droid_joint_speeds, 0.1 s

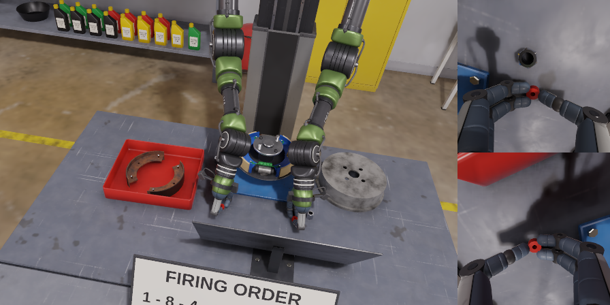R joints -14 20 51 -27 -40 -135, 605 -118 851, -3 1 -100, -97 25 3, 10, tips 0 -15 129, 12 13 131, -12 11 131. L joints -15 20 51 -27 -39 -136, 606 113 851, -3 -1 -100, 97 23 -3, 10, tips 0 15 130, 12 -14 131, -12 -11 131. Torso joints 821. Base. Camera 1408 -45 1821, -74 -6 -67, -15 99 7

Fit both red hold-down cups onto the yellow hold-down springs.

[0.00, 0.00, 0.00, 0.00, 0.00, 0.00, 1.00, 0.000, 0.016, -0.006, 0.000, -0.010, 0.001, 0.000, 0.000, 0.000, 0.00, 0.00, 0.00, 0.00, 0.00, 0.00, 1.00, 0.000, -0.029, -0.017, 0.000, 0.026, -0.006, 0.000, -0.012, -0.007, 0.000, 0.000, 0.000, 0.00]
